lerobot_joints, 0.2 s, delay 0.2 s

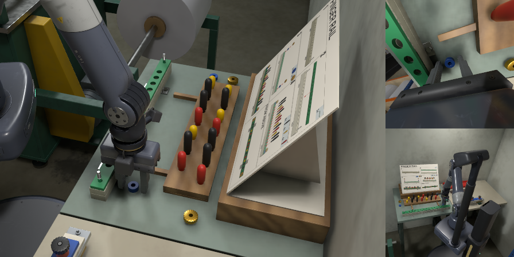R joints 28 49 105 0 26 -94, 393 -178 14, 0 0 -100, 92 -40 0, 41. Torso joints 514. Base. Camera 389 -804 745, 15 72 -67, 99 -16 4
{"j1.pos": 28.0, "j2.pos": 48.7, "j3.pos": 104.9, "j4.pos": -0.3, "j5.pos": 26.3, "j6.pos": -94.1, "grip.pos": 37, "t1.pos": 514.1, "forward.pos": 0.0, "left.pos": 0.0, "turn_left.pos": 0.0}

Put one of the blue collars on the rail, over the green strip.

{"j1.pos": 28.0, "j2.pos": 48.9, "j3.pos": 104.8, "j4.pos": -0.4, "j5.pos": 26.1, "j6.pos": -94.1, "grip.pos": 10, "t1.pos": 514.1, "forward.pos": -0.2, "left.pos": 0.0, "turn_left.pos": 0.0}
